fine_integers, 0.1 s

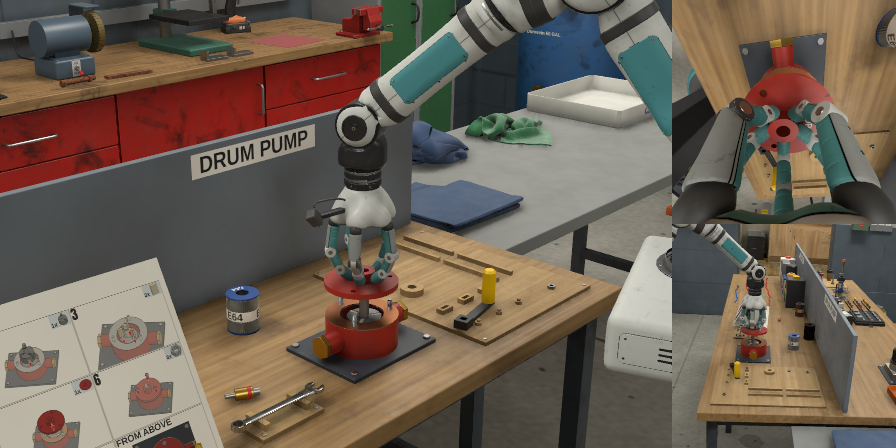R 582 37 980, -1 0 -100, 16 -99 0, 28, tips 0 -22 146, 20 -6 146, 12 17 146, -14 18 146, -22 -7 146. Base. Camera -1 1384 1613, 40 -85 -35, -91 -42 -1
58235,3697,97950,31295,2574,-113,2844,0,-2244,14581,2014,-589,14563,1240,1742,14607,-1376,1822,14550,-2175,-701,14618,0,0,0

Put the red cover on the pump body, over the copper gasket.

58314,3641,97218,31230,2723,-117,1357,-50,601,12730,-1691,584,11464,-1427,-1286,11509,1137,-1271,11451,1905,372,11495,5,8,0
